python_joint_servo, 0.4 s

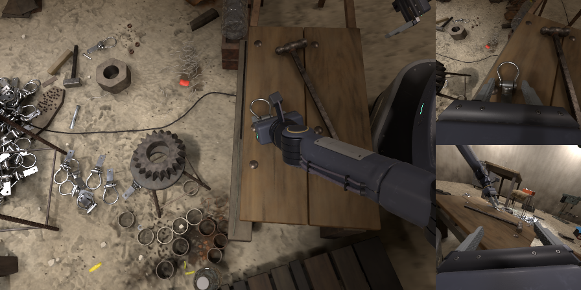R joints 33 45 -2 134 91 70 -34, 381 -117 447, 53 84 -7, 79 -47 39, 110. L joints 52 43 35 103 4 19 97, 530 271 374, 48 -49 -73, -71 -70 0, 59. Torso joints 28. Camera 428 640 1142, 22 -29 -93, -87 -48 -6
right.servo_j([0.568, 0.785, -0.032, 2.344, 1.584, 1.230, -0.585])
right.gripper.move(0.110)
left.servo_j([0.905, 0.759, 0.606, 1.795, 0.072, 0.332, 1.685])
left.gripper.move(0.059)
torso.move(0.028)

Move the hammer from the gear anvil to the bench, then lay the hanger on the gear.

left.servo_j([0.891, 0.807, 0.590, 1.781, 0.066, 0.299, 1.670])
